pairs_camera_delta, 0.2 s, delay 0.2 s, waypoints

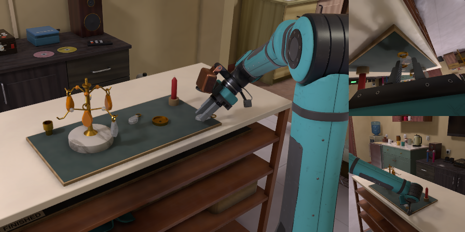R 90 -4 1229, -70 69 16, 24 45 -86, 28. Camera 615, 3 -88 -47

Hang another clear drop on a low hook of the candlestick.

position x=-52 y=-25 z=-4 rotation rx=-0.5 ry=+19.3 rz=-4.3 grip=-3
